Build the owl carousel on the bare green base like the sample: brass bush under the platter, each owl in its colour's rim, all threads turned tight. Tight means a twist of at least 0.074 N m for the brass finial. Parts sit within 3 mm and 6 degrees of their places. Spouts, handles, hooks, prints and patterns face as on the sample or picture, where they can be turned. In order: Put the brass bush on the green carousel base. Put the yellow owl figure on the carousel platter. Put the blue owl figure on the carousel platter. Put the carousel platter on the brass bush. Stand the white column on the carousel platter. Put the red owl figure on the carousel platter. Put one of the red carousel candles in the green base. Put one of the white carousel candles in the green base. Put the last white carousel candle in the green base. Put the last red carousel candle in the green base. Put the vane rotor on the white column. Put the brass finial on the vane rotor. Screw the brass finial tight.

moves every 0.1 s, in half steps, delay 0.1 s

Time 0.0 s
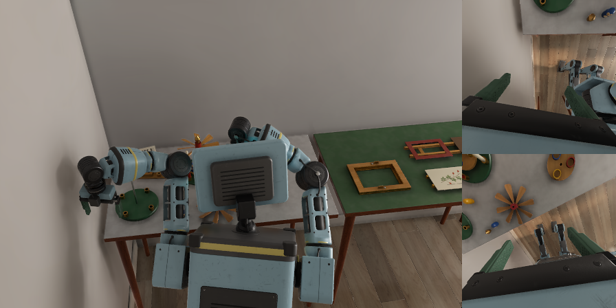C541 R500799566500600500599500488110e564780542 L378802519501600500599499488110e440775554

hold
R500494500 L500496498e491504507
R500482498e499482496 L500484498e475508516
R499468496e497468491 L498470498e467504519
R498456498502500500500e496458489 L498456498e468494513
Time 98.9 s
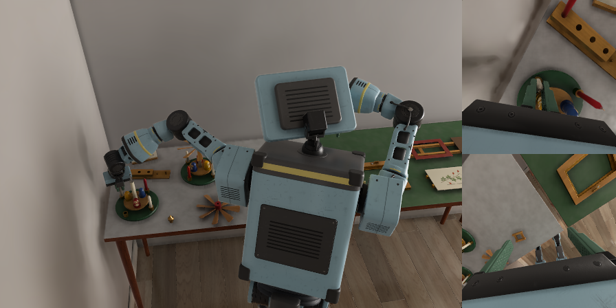C541 R586792619500600500595500470110e649741575 L367851600488596524592501539011e441768606

hold
L500500500
hold
L500496500
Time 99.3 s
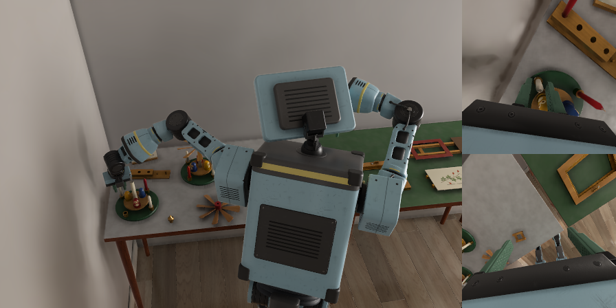C541 R586791619500600500595500470110e649741575 L367851600488596524592501539028e441768606

L500486500
L500472502500500500506
L504450509502500500500
L509432518502498500500
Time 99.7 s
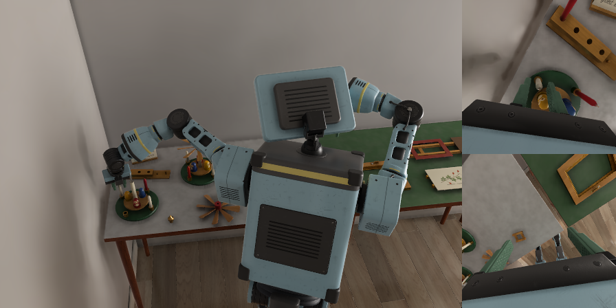C541 R586791619500600500595500470110e649741575 L367847600488596524592501540034e442767606

L519436542506492503500
L529452566509486504500
L529472588511482506500
L520490601513478506500
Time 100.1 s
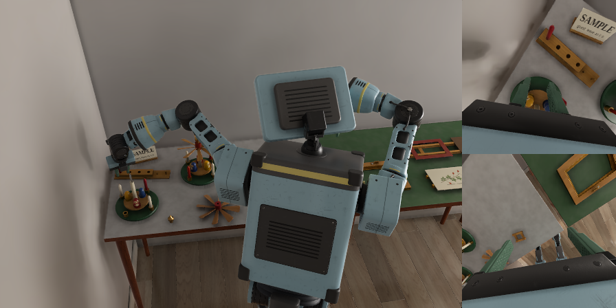C541 R586791619500600500595500470110e649741575 L372834614483594529588501548034e454760613

L492500602515476507500
L459504592515476509500
L434510575515478509500
L422516561513482508500
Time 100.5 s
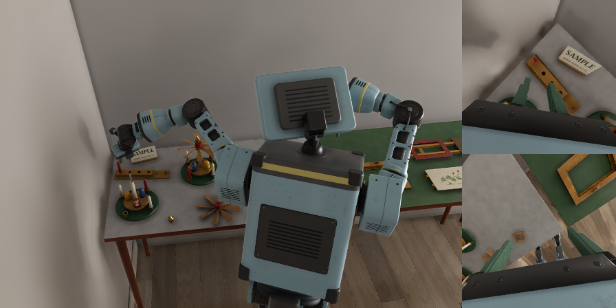C541 R586791619500600500595500470110e649741575 L365834634472589535578500563034e455764615

L435524543509486508500
L456528529505490505500
L477524514504496503500
L491516503
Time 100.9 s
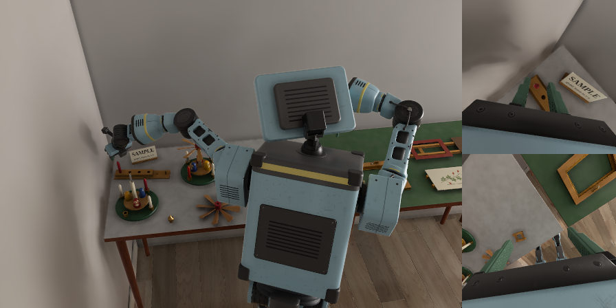C541 R586791619500600500595500470110e649741575 L355840641466587536573500569034e447771611

L498508498
hold
hold
hold
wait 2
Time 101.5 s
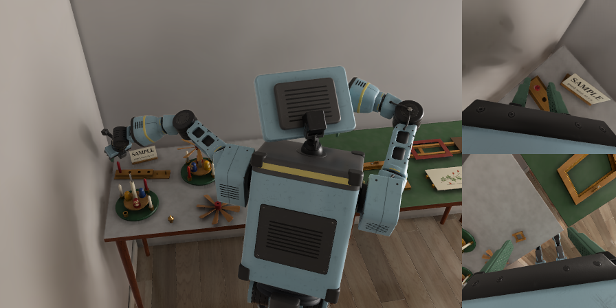C541 R586791619500600500595500470110e649741575 L355841641466587536573500568034e447772610

hold
L502508500
L502518500
L502532500
L500542500
L500542500
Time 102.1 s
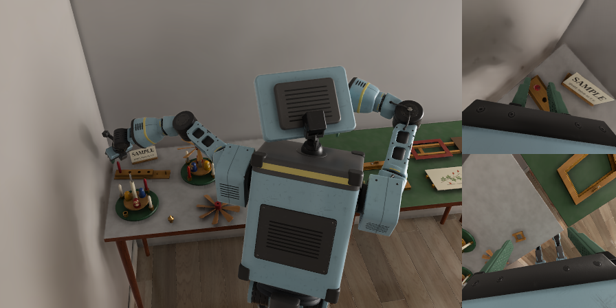C541 R586791619500600500595500470110e649741575 L355846641466587536573500568034e446775610

L500536498
L500522498
L500510500
hold
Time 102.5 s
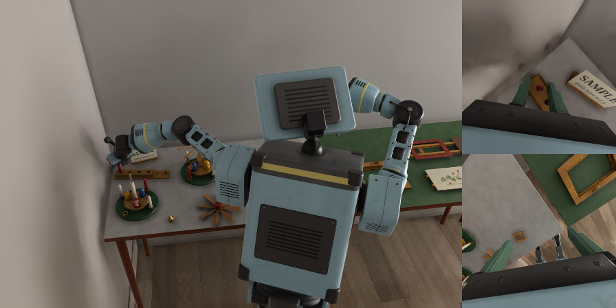C541 R586791619500600500595500470110e649741575 L355852641466587536573500568034e445778609

L500500500500500500475
hold
hold
hold
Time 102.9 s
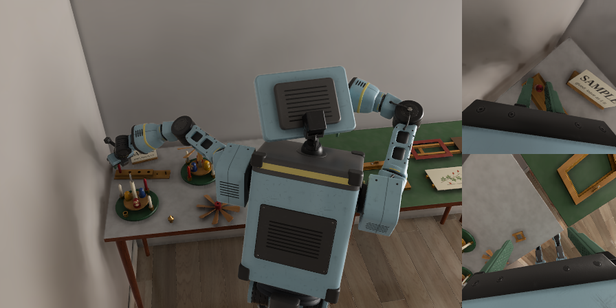C541 R586791619500600500595500470110e649741575 L355853641466587537573500568012e445778609

L500498500500500500497
L500486500
L500470498
L503446494500502500500
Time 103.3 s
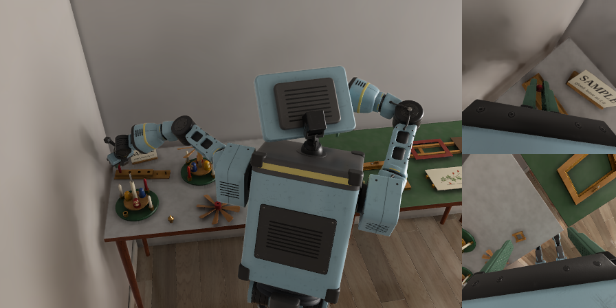C541 R586791619500600500595500470110e649741575 L355850641466587536573500568011e446776610

L505426485500506500500
L513418462500516500500
L519422438500524500500
L525434415500532500500
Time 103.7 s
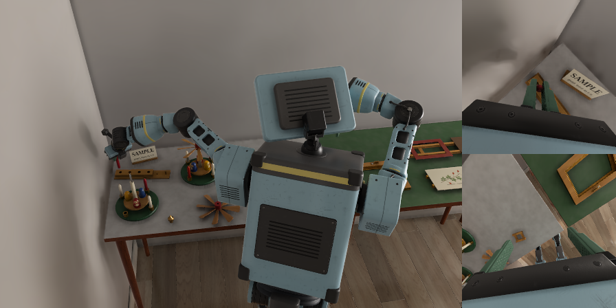C541 R586791619500600500595500470110e649741575 L357835635469586539578500562011e449764611

L532446398498540500500
L534462388498544500500
L535476386500546500500
L535494382500546500500
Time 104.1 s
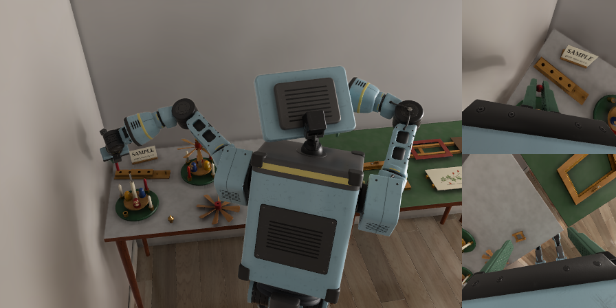C541 R586791619500600500595500470110e649741575 L364824613481587547593500537011e445755606

L537514383498544500500
L537530385498542498500
L534542390498542498500
L529554408500534500500
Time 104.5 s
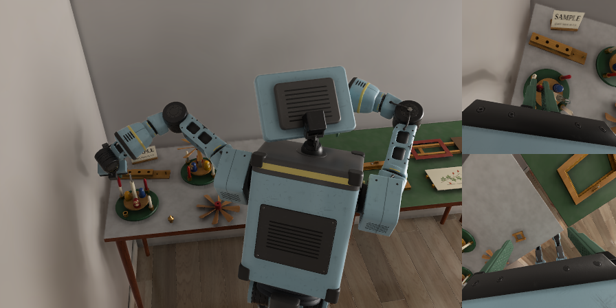C541 R586791619500600500595500470110e649741575 L372827588498587550600500505011e435757597

L523564431500526500500
L513564460500516500500
L505556483
L501536496
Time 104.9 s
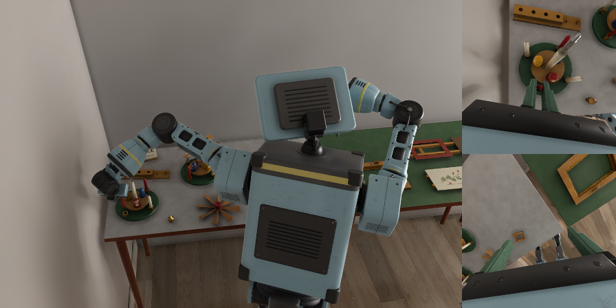C541 R586791619500600500595500470110e649741575 L377841575506586550599500488011e428763590

L500518498498500500500
hold
hold
hold
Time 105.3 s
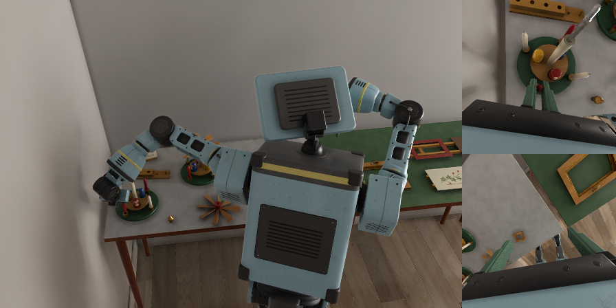C541 R586791619500600500595500470110e649741575 L377844575506587550599500488011e428763590

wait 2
L498502502
L498506502502500500500
L498510502
L498512502502500498500
L498516502
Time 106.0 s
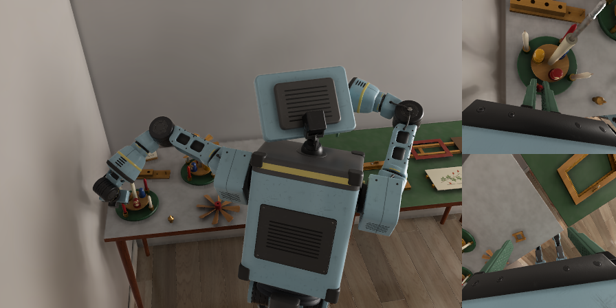C541 R586791619500600500595500470110e649741575 L376846575506586550599500488011e427764589

L500520500
L500524500
L500530502
L500524502
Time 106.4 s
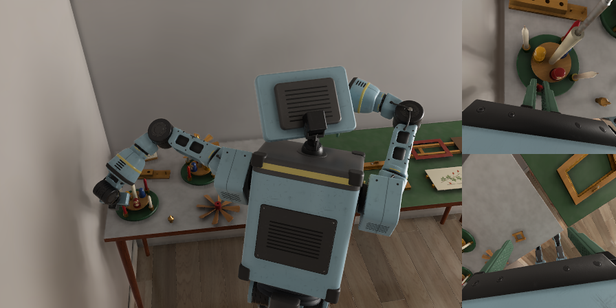C541 R586791619500600500595500470110e649741575 L376849575507586551599499488011e426765587

L500518502
L500514502
hold
hold
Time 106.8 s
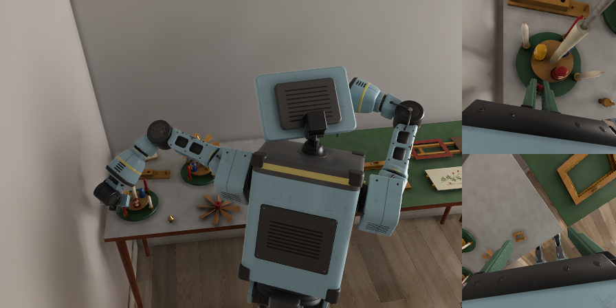C541 R586791619500600500595500470110e649741575 L376851575507586551599500488011e426765587

L500506502
L500502502500500500517
L500500502
hold
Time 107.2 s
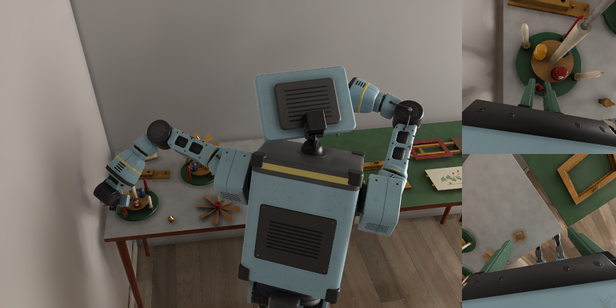C541 R586792619500600500595500470110e649741575 L376851575507586551599499488024e426765587

hold
L500496498
L500486500
L500472500500500500524
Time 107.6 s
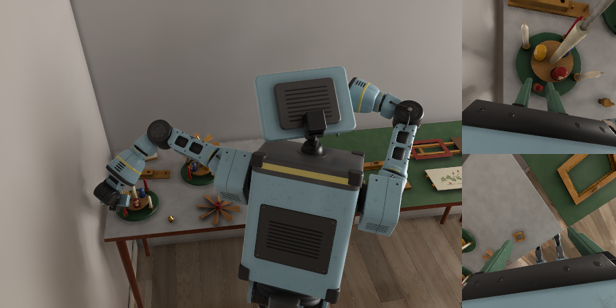C541 R586791619500600500595500470110e649741575 L376850575507586551599500488028e426765587

L508448501500504500500
L520430502500510500500
L548432506500526500500
L576444509498542500500
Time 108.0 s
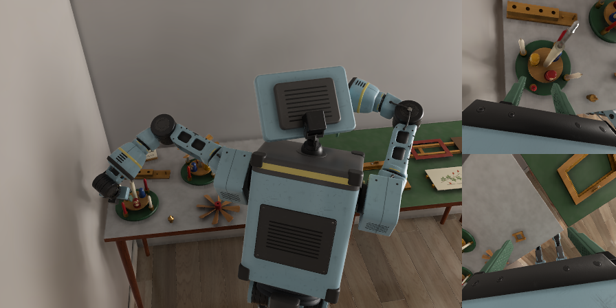C541 R586791619500600500595500470110e649741575 L381837576511586550598500478052e431761593

L603462512498558500500
L624478512498570500500
L634486512498574500500
L636488512498576500500e582490565
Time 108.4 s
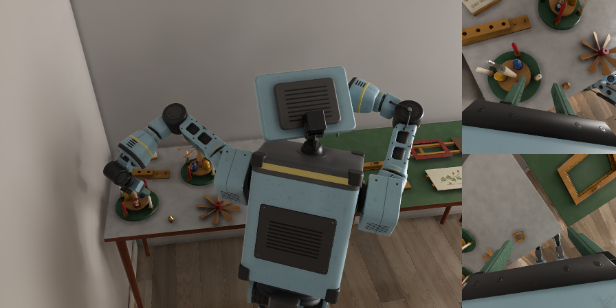C541 R586791619500600500595500470110e649741575 L406830578532587538577500436052e443756605

L634496512498578500500
L630508509498578500500
L627522506500578500500
L625534506500576500500
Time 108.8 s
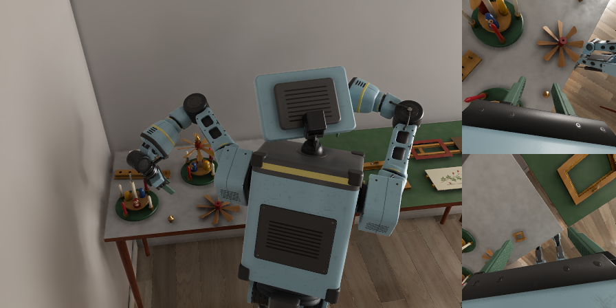C541 R586791619500600500595500470110e649741575 L434831580546587515530501405052e464755618

L623544508498576502500
L621548507498576502500
L616548509500574502500
L608550507500570500500
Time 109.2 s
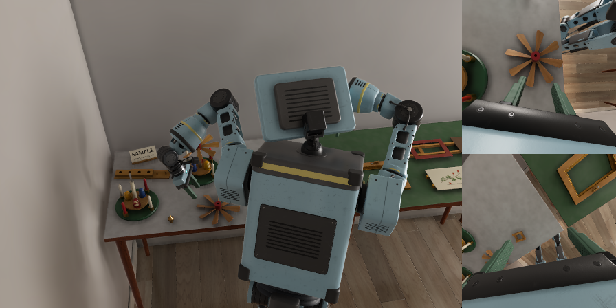C541 R586791619500600500595500470110e649741575 L460841582546588488474500404052e493757625

L590552506500560500500
L568552504500546500500
L542544503500526500500
L520534504500512500500
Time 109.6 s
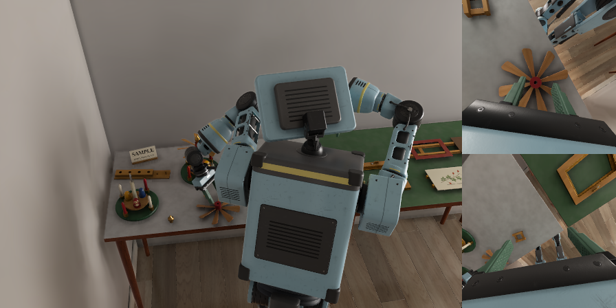C541 R586791619500600500595500470110e649741575 L476852583538588472442500419052e514761624

L506520501
L500508502
hold
L500500500
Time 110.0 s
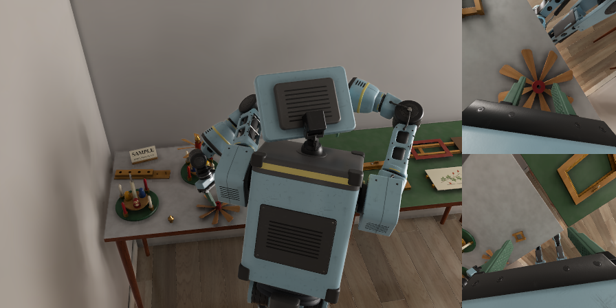C541 R586791619500600500595500470110e649741575 L477855583538588472440500420052e514763624

hold
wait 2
L498506500
L496514497502500500500
L496524497
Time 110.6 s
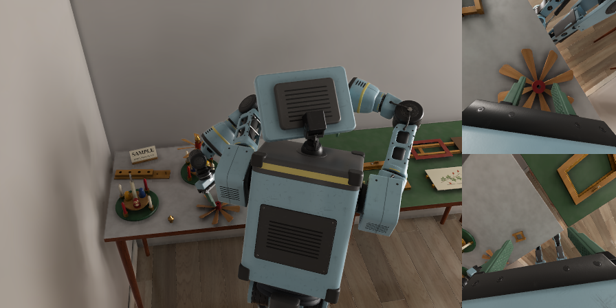C541 R586791619500600500595500470110e649741575 L476856583538588472440500420052e513764624

L498530498
L500524500
L500512500
hold
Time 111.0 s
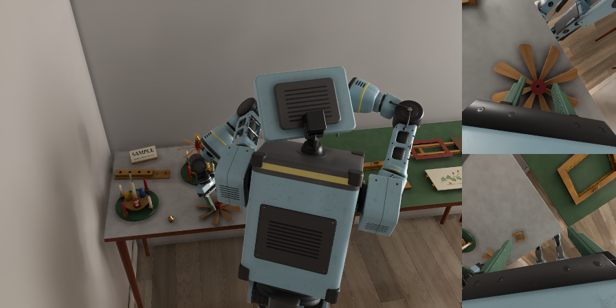C541 R586791619500600500595500470110e649741575 L476861583538588473440500420052e512768625

L500500500500500500472
hold
hold
hold
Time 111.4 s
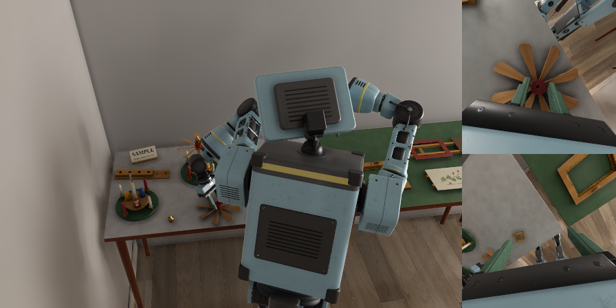C541 R586791619500600500595500470110e649741575 L476861582538588473440500420028e512768625

L500498500
L500486500
L498472500500498500496
L486450501500490500500
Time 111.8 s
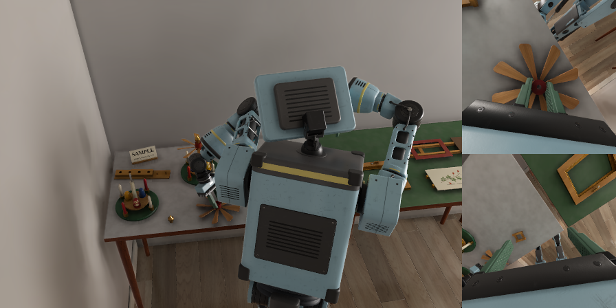C541 R586791619500600500595500470110e649741575 L476858583538588473441501419027e513766624

L469430505500478500500
L446418507500460500500e433442498
L427414509500446500500e409446496
L411416510500436500500
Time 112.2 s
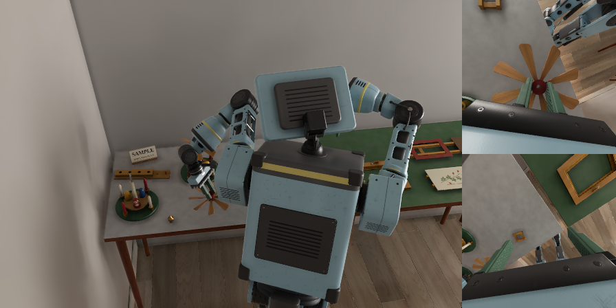C541 R586791619500600500595500470110e649740575 L465841584544589485465501406027e500754624

L403420509498430500500
L400420513500428498500
L398422512500428500500
L394428514500426500500
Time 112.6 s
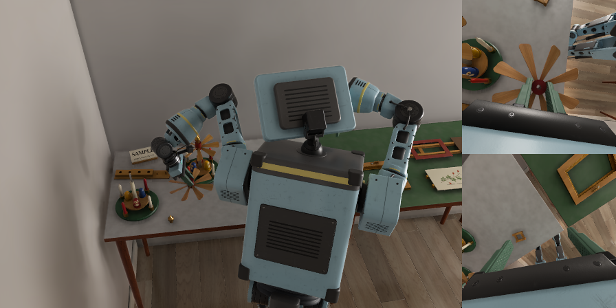C541 R586791619500600500595500470110e649740575 L444824587546589508518500402027e479747620

L388434514502426500500e417464463
L382446513502428500500e415460452
L376458512502428500500e424478458
L372466512500428500500e429480455
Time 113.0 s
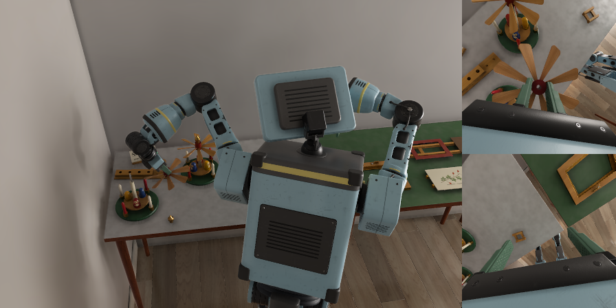C541 R586791619500600500595500470110e649741575 L418811589535588531567500425027e462741612

L370472513500428500500e437482454
L378480513502432502500e447498464
L391492509502440502500e456512474
L417504508502454502500
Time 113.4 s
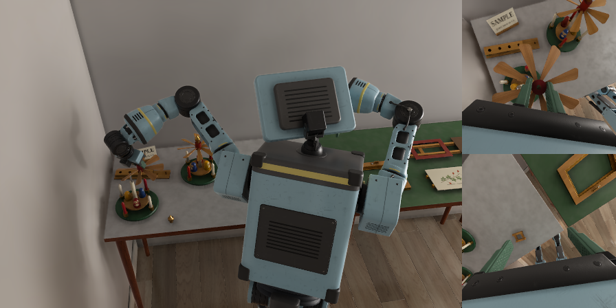C541 R586791619500600500595500470110e649741575 L392807591516588544594500466027e449740603

L444516504500470502500
L473520503500486502500
L491516503
L500508502
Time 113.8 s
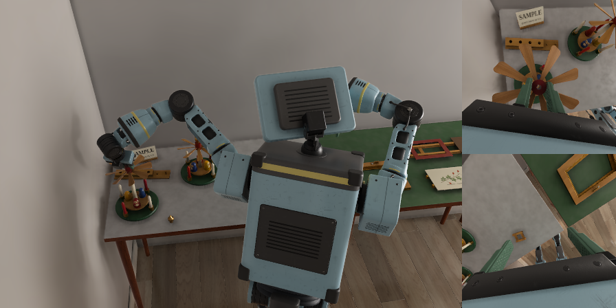C541 R586791619500600500595500470110e649741575 L385811592509588546598500480027e446743602

hold
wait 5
L500504500500498500500
L500506500
L500512500
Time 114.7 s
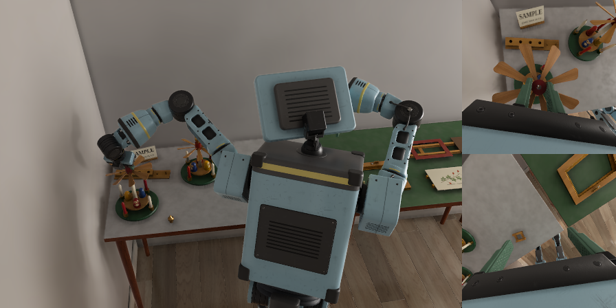C541 R586791619500600500595500470110e649741575 L385811592509588546598500481027e446743602

L500516498498498500500
L500518498
L500520500
L500524500
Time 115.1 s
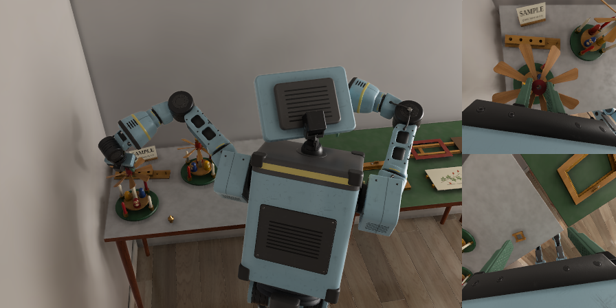C541 R586791619500600500595500470110e649741575 L385815592509589545598500481027e445744602

L500526500
L500528500
L500530498
L500528500
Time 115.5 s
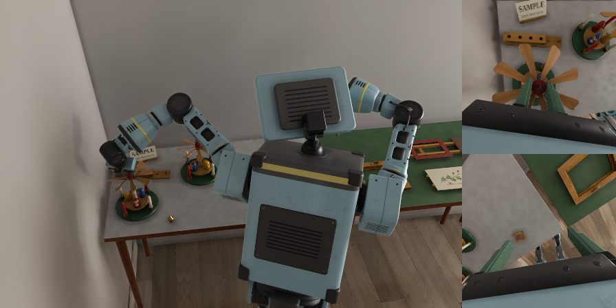C541 R586791619500600500595500470110e649741575 L385821592509589545598500481027e444746602

L500520500
L500512500
L500508500
hold
